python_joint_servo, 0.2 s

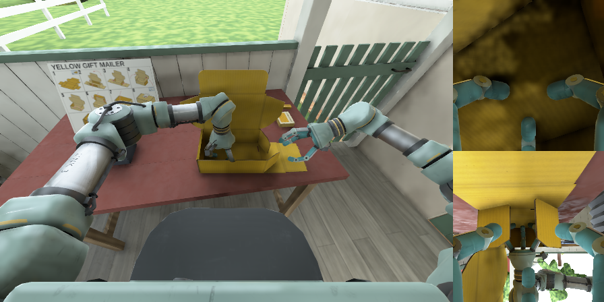R joints 65 60 -69 88 -73 82 22, 493 -226 83, -1 82 -57, -86 28 43, 71, tips 0 -44 146, 38 22 147, -37 22 146. L joints 83 14 -92 86 -128 102 131, 513 15 2, 1 -2 -100, -1 100 -2, 47, tips 0 31 132, 27 -16 132, -27 -16 133. Torso joints 257. Base. Head 0 49. Camera 98 2 511, 66 0 -75, 0 -100 0
right.servo_j([1.142, 1.041, -1.200, 1.535, -1.270, 1.430, 0.390])
right.gripper.move(0.071)
right.move_thumb(0.000, -0.044, 0.146)
right.move_index(0.038, 0.022, 0.147)
right.move_middle(-0.037, 0.022, 0.146)
left.servo_j([1.456, 0.238, -1.605, 1.497, -2.235, 1.785, 2.287])
left.gripper.move(0.047)
left.move_thumb(0.000, 0.031, 0.132)
left.move_index(0.027, -0.016, 0.132)
left.move_middle(-0.027, -0.016, 0.133)
torso.move(0.257)
base.move(0.000, 0.000, 0.000)
head.move(0.000, 0.851)

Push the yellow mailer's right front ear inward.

right.servo_j([1.138, 1.019, -1.209, 1.564, -1.243, 1.361, 0.426])
right.gripper.move(0.072)
right.move_index(0.039, 0.022, 0.146)
right.move_middle(-0.038, 0.022, 0.146)
left.servo_j([1.440, 0.241, -1.606, 1.495, -2.240, 1.770, 2.289])
left.gripper.move(0.049)
left.move_thumb(0.000, 0.032, 0.135)
left.move_index(0.027, -0.016, 0.133)
left.move_middle(-0.028, -0.016, 0.133)
head.move(0.000, 0.849)
